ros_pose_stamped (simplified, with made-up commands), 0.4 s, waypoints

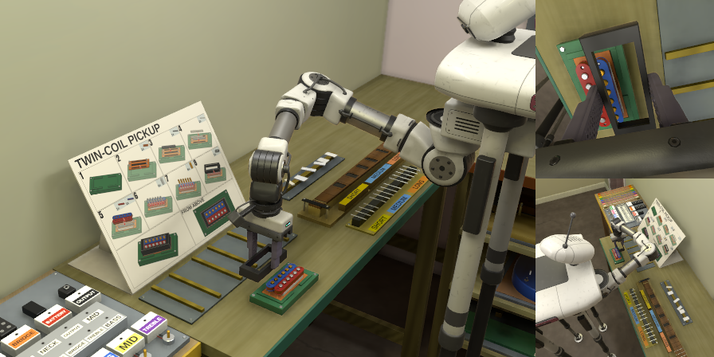R 487 412 90, 1 0 -100, 100 0 1, 48. Base. Camera -175 1440 910, 48 -75 -45, -83 -55 3
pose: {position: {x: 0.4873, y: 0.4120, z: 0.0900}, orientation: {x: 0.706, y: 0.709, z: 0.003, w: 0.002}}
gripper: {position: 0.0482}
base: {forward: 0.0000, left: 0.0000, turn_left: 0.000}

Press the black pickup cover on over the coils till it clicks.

pose: {position: {x: 0.4485, y: 0.3809, z: 0.0743}, orientation: {x: 0.706, y: 0.709, z: -0.001, w: 0.001}}
gripper: {position: 0.0424}
